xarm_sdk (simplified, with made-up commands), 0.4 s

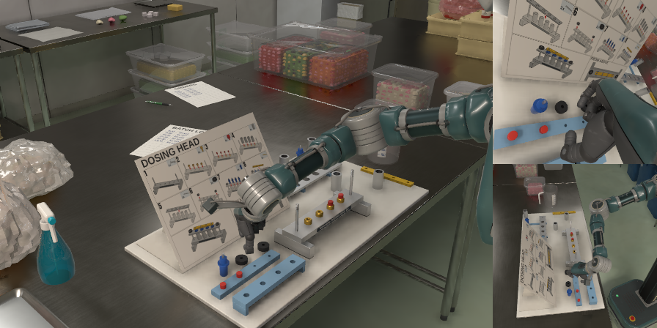R 589 -28 106, -1 0 -100, 59 -80 0, 25, tips 16 19 107, 17 75 107, 7 44 74, -10 40 66, -21 39 59. Base. Camera 118 928 861, 39 -80 -45, -90 -43 -1
arm.set_servo_cartesian([589.0, -28.2, 106.3, -179.8, 0.4, 36.5])
arm.set_gripper_position(221)
arm.move_thumb(16.1, 19.2, 106.8)
arm.move_index(16.6, 74.5, 107.2)
arm.move_middle(6.6, 43.8, 73.9)
arm.move_ring(-10.1, 40.1, 65.8)
arm.move_little(-21.1, 39.0, 59.4)
base.move(0.0, 0.0, 0.0)

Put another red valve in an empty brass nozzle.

arm.set_servo_cartesian([596.2, -8.8, 47.2, -179.8, 0.5, 27.8])
arm.set_gripper_position(224)
arm.move_thumb(15.9, 18.7, 107.1)
arm.move_index(16.2, 74.6, 107.1)
arm.move_middle(6.6, 43.8, 74.0)
arm.move_ring(-10.2, 40.2, 65.1)
arm.move_little(-20.8, 38.9, 59.3)
